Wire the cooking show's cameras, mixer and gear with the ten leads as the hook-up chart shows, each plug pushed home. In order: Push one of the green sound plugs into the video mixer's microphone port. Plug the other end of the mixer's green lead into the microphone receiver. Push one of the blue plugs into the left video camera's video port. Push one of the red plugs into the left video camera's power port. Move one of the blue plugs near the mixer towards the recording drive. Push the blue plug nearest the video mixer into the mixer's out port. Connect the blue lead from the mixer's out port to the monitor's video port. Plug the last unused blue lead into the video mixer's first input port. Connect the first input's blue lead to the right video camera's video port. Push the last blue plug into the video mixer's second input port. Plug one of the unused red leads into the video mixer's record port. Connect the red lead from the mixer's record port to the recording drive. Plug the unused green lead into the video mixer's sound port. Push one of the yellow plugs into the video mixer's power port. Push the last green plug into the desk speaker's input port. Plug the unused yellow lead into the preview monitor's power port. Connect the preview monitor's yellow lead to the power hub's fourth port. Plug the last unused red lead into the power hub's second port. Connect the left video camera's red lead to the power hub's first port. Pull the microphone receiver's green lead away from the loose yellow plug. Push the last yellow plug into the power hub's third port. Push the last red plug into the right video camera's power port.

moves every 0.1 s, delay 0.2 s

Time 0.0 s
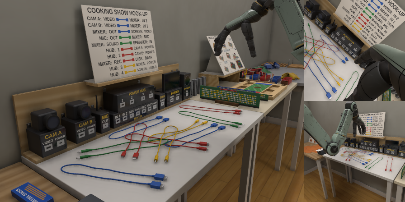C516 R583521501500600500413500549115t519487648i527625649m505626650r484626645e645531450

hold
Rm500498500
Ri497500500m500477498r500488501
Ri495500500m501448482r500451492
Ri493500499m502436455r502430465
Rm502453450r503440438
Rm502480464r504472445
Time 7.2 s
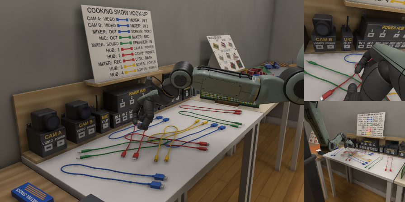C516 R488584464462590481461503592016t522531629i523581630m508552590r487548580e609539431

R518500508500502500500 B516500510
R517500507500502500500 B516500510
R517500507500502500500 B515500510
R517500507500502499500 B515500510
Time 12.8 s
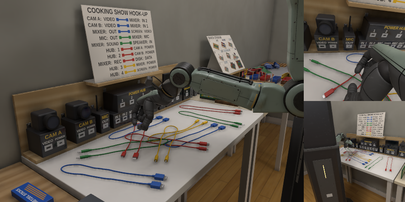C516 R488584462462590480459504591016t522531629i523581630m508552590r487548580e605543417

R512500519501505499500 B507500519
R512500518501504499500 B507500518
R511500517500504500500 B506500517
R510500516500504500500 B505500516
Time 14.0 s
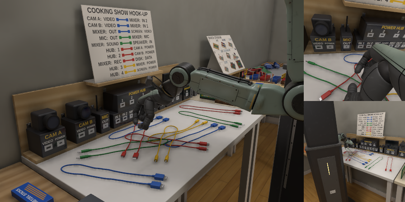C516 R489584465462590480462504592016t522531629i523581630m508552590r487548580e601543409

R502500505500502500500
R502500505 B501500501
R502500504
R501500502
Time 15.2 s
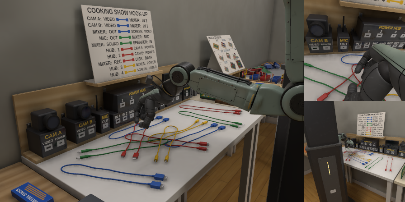C516 R489584467462591482463504593016t522531629i523581630m508552590r487548580e600543408

R456508492499505501500t499500500i500499500m500500501r500500499
R450508490499506501500t499500500i500499500m500500501
R448508489499506501500t500505498i501492498m500500498r500500499
R448509490499506501500t500499500i500499500m500500499r500500501
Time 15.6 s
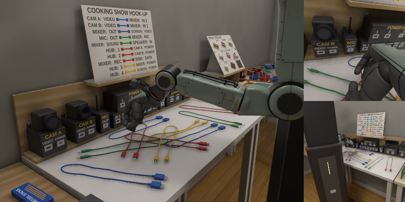C516 R476587465460590483469504595010t522536628i524577629m508552589r487548579e591544414

R451510490500506501500t500501500i500499500
R461514492500505501500t500498502i499504502m500500501
R473518495499503501500m500500501
R487517498
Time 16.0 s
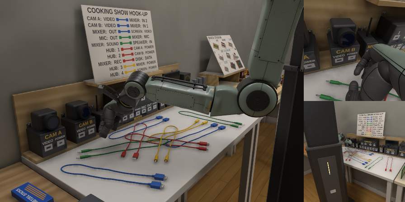C516 R452591460458589486478505597008t522536628i524575630m508552589r487548580e571543419

R497512499
R502507500
hold
hold
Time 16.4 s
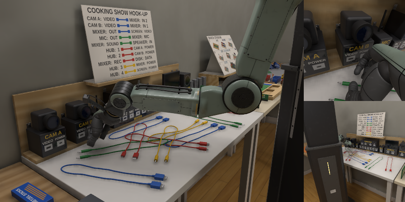C516 R445598459457589486481506598009t522536629i523577631m508552589r487548580e563542420

hold
R498504499
R495508498
R494511498501499500500
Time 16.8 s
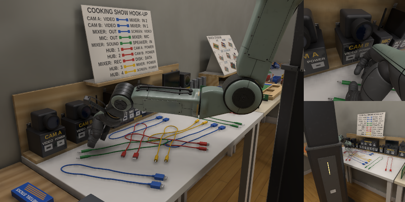C516 R445599459456589486481505598009t522536629i523577631m508552590r487548580e564542420

R494513498
R497511498
R500506499
hold
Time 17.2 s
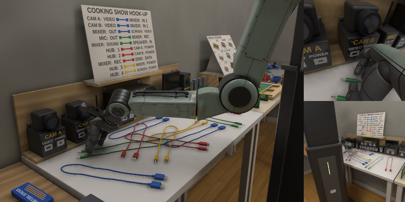C516 R442604458457589487480505598009t522536629i523577631m508552590r487548580e561541421

R500501500
hold
hold
hold
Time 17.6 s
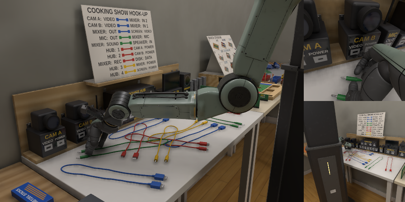C516 R442605458457589487480505598009t522536629i523577631m508552590r487548580e561541421

hold
hold
Rt500501500i500498500
Rt500505500i500495500
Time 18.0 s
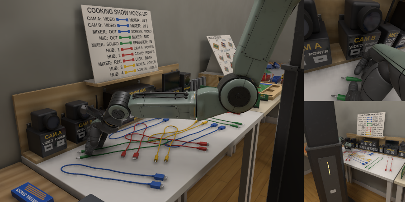C516 R442605458457589487480505598009t522536629i523577631m508552590r487548580e561541421

Ri501495500
Ri501494500
Ri501494500
Ri500495500
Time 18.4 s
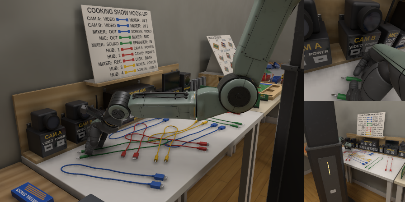C516 R442605458457589487480505598003t522540629i524572631m508552589r487548580e561541421

Rt500503500i500494500
Rt500504500i501495500
Rt500505500
Rt501503498i501496497
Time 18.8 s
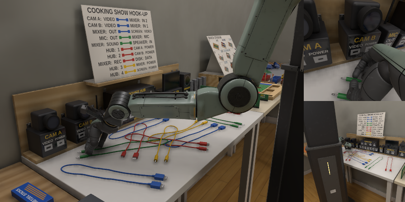C516 R442605458457589487480505598000t522542629i525566632m508552589r487548580e561541421

Rt501512493i502488492m500500497r500500497
Rt503520487i504480485m500500496r500500496
Rt503524485i505477483
R500498500m500500496r500500496
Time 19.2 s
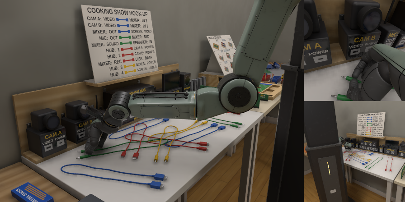C516 R442605458457589487480505598000t523543629i525565632m508552588r487548578e561541421

R500495500t503525484i506476482m500500496
R500490500i505476482m500500496r500500497
R500485500m500500496r500501497
R500485500
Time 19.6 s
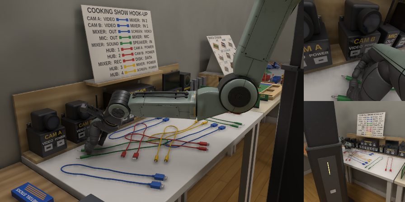C516 R442604458457589487480505598000t523543629i525565632m508552583r487548574e561541421

R500488500m500500496r500501497
R500493500
Rm500501497r500501497
hold
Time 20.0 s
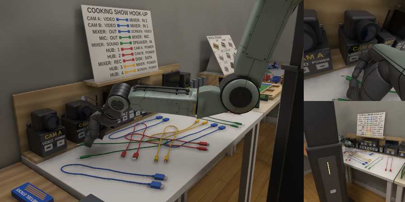C516 R442598458456589487480505598000t523543629i525565632m508553578r487550570e562541420

hold
R501497500500502500500m500501499r500502499
R501494501500506500500
R502492502500514500500
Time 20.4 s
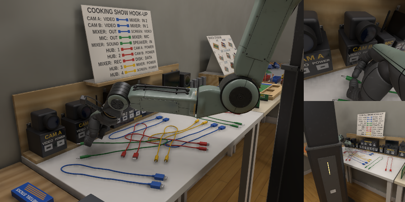C516 R442598458457589487480505598000t523543629i525565632m508554576r487550568e562541420

R503492503500520500500
R504494503500525500500
R504495504500528500500
R504494504500528500500
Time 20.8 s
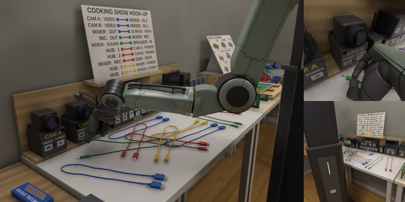C516 R444594459454589497504505600000t523543629i525565632m508554575r487552567e559541420

R505493505500528499500
R507491508500527499500
R510487512500524499500
R517482518500516498500
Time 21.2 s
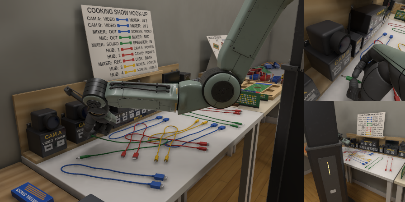C516 R446591462457589517545505589000t523543629i525565632m508554575r487552567e548537418

R524479525501509497500
R531480531501505497500
R534483535501502498500
R537490537502500497500
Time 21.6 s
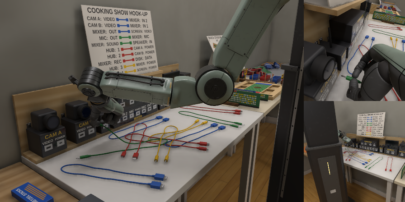C516 R455583472463589526563503578000t523543629i525565632m508554575r487552567e544535420

R537496537502500497500
R537499538502500497500
R538501538502500497500
R535507535502501498500
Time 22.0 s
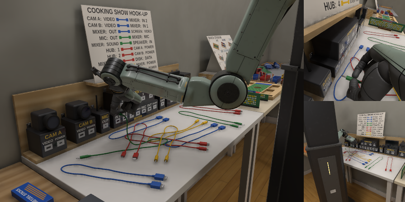C516 R471580488467590527563500577000t523543629i525565632m508554575r487552567e555539424

R532513532502501498500
R529520528502500497500
R524525525502500498500
R516525523502500499500
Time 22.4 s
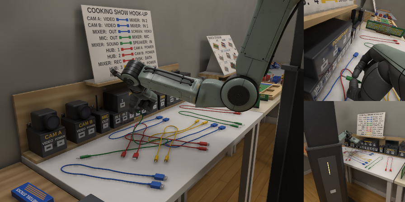C516 R487583504470591529564496577000t523543629i525565632m508554575r487552567e565542425

R508521521502501499500
R498514517
R491508513
R491503508
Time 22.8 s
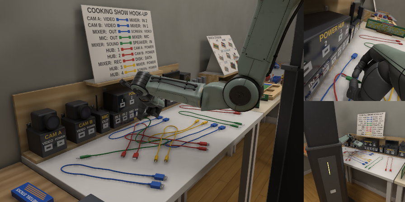C516 R493594514472591530564494577000t523543629i525565632m508554575r487552567e567542426

R494501504t502525484
R498500501
hold
hold
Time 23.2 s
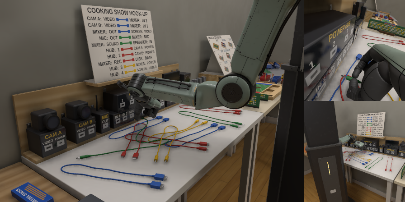C516 R490595517472591531564493577000t523543629i525565632m508554575r487552567e563541429

hold
R499500500501499500500
R498501501501498501500
R496501503
R493500506501500501500
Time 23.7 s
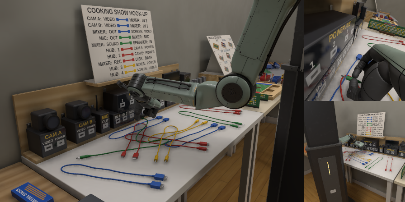C516 R490595517472591531563493577000t523543629i525565632m508554575r487552567e563541429

R491500507
R492500507
R493499505
R495499504
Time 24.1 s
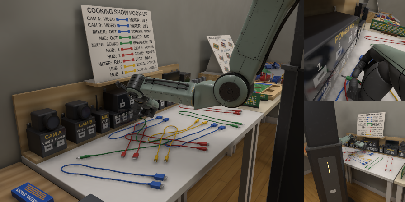C516 R487595519471590532563493577000t523543629i525565632m508554575r487552567e561540431

R496499503
R497500502
R497500501
R497500501500499500500
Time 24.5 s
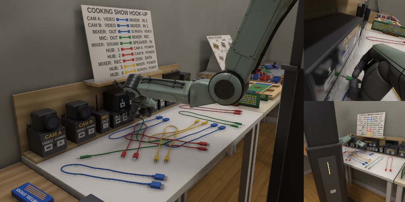C516 R485595521471590532563493577000t523543629i525565632m508554575r487552567e558539432

hold
R498499501
hold
R496499502
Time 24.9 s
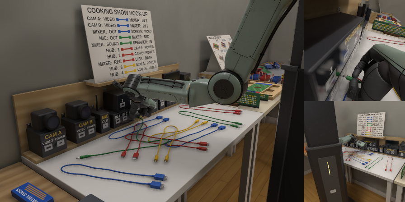C516 R484595521471590532563493578000t523543629i525565632m508554575r487552567e558539433

R494499504
R491499505500500501500
R490499505
R489498506t503523485i506475480
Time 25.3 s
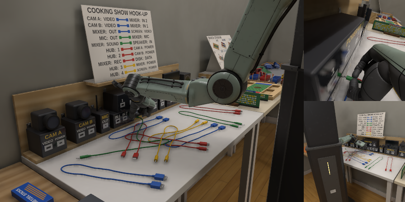C516 R484595522471590532563493578000t523543629i525565632m508554575r487552567e557539433

R489498506
R491498505
Rt505524485i506476481
hold
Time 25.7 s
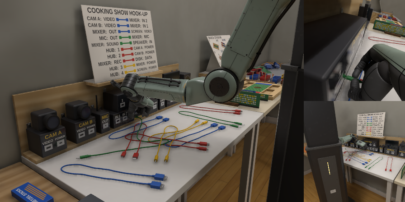C516 R482595523471590532563493577000t520544629i525565632m508554575r487552567e555538435

hold
hold
R493498503t503513494i503486492
R494498502t501500500i500499500
R496499502t500499500i500501500
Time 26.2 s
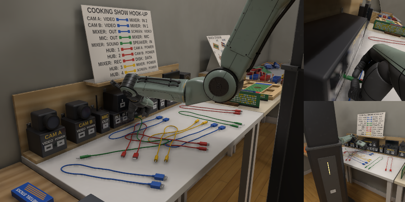C516 R482595523471590532563493577000t520544629i525565632m508554575r487552567e555538435

R498500501500500500500
R501501499t500499500i500501500
R502499498t500498500i500502500
R504495497t500494500i499505500m500500501r500500501
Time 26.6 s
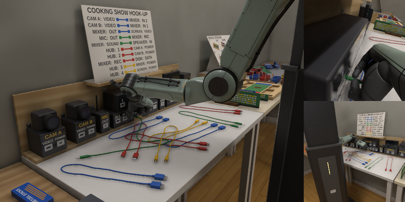C516 R481595524470590532563493577000t520543629i524566632m508554575r487552567e555538435

R505490495t501492500i499510498m500499506r500498505
R508486490500499500500i499508498m500499507r500499506
R509483484500497500500t502498500i500504499m500500507r500499506
R502479476501493501500t501501500m500500507r500499506
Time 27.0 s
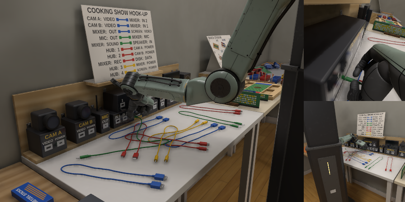C516 R482593522470590532563493577006t520538629i524572632m508554577r487552569e557539433

R493478468501488501500m500499506r500498505
R484479462500484501500m500499505r500498505
R478482459500482502500
R475488456500480502500
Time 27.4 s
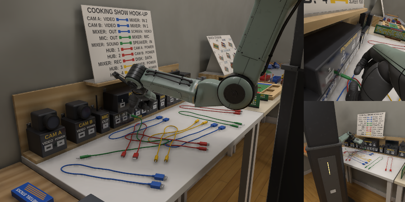C516 R483584512466589529554493584009t522537629i524576631m508553587r487550577e565542427

R474494455500479502500
R473497454500479503500
R474500454499479503500
R474501454499479502500
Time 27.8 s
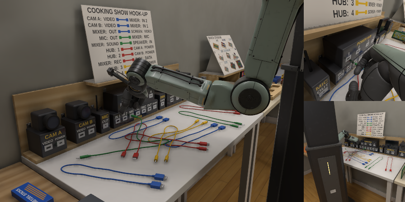C516 R472578492457589518528494596008t522537629i524576631m508552589r487548580e572543421

R473503454499479502500
R474510456498480503500
R476517458498480503500
R477524461499481502500
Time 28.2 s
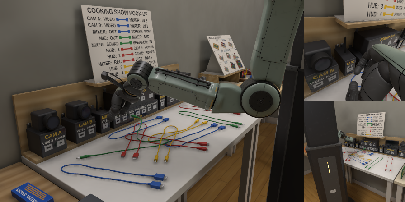C516 R460578471451587504497494600008t522537629i524576631m508552589r487548580e575544418

R479529464499484502500
R484532471498487502500
R489530481498491501500
R494523490499495501500
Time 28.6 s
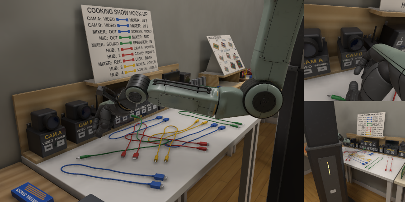C516 R450588453450586489470495595008t522537629i524576631m508552589r487548580e576544418

R498515497
R500508500
hold
hold
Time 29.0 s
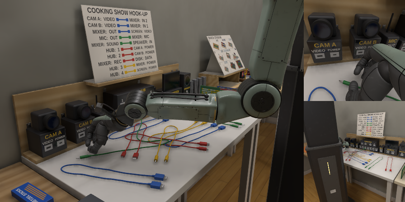C516 R447598448450585483462496592008t522537629i524576631m508552589r487548580e575544418

hold
R497504499500500499500
R495508498500499499500
R494511498
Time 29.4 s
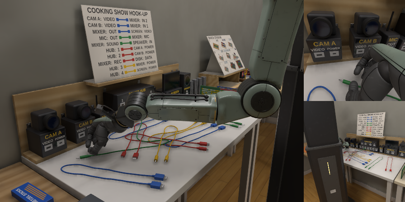C516 R447599448450585483462496593008t522537629i524576631m508552589r487548580e575544418

R495513498
R497510498
R499506500
hold
